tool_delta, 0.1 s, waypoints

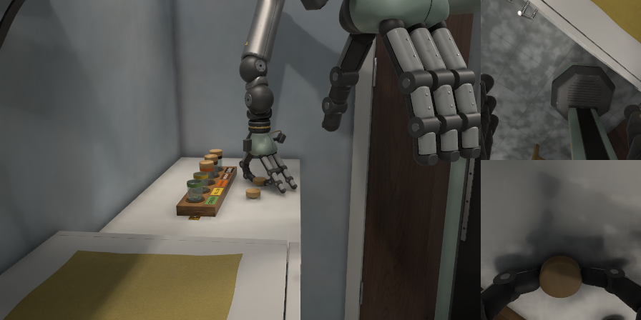R 48 353 1128, 0 100 0, 71 0 -71, 33, tips 0 -27 130, 23 101 131, 0 24 131, -23 101 131. L 129 70 391, 0 100 0, -41 0 91, 126, tips 0 76 145, 23 -74 147, 0 -74 147, -23 -74 147. Base. Camera 360, 0 25 97, 100 2 0

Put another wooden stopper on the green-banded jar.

R499500500500500498485t500501499i500500499m500496498r500500500 L500500500500500500500 B499500500
